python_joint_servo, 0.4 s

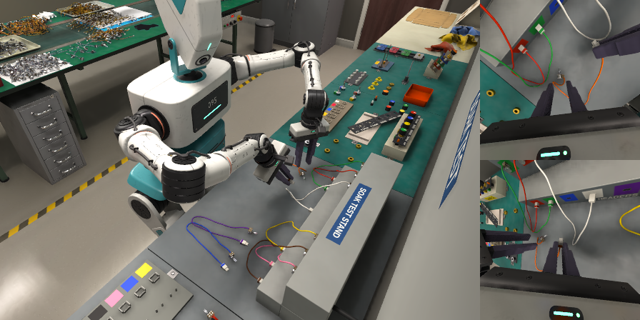R joints 107 28 -111 121 74 -42 114, 416 47 66, 27 51 -82, -13 -82 -55, 11. L joints 102 43 -101 110 98 -84 24, 426 171 59, 0 -1 -100, -67 -75 0, 33. Torso joints 271. Base. Camera 645 -728 820, -36 67 -65, 87 49 2
right.servo_j([1.861, 0.488, -1.930, 2.108, 1.290, -0.736, 1.995])
right.gripper.move(0.011)
left.servo_j([1.785, 0.751, -1.759, 1.923, 1.703, -1.471, 0.423])
left.gripper.move(0.033)
torso.move(0.271)
base.move(0.000, 0.000, 0.000)

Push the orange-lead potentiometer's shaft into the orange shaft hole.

right.servo_j([1.849, 0.521, -1.935, 2.103, 1.325, -0.689, 1.890])
right.gripper.move(0.000)
left.servo_j([1.777, 0.728, -1.758, 1.922, 1.694, -1.468, 0.418])
